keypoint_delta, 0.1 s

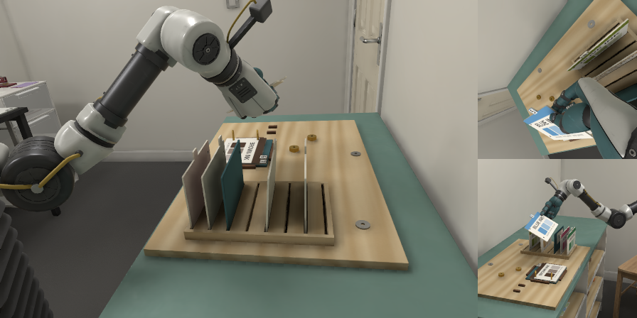R 40 165 667, 23 19 95, 50 82 -28, 0, tips 15 41 124, 20 53 125, 8 52 124, -10 43 56, -22 42 51. Base. Camera 404, -4 43 90, 100 9 0

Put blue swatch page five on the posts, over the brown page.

R489517533500506500493509500t503532483i500483492m497491495r500500500l501500500 B500500500
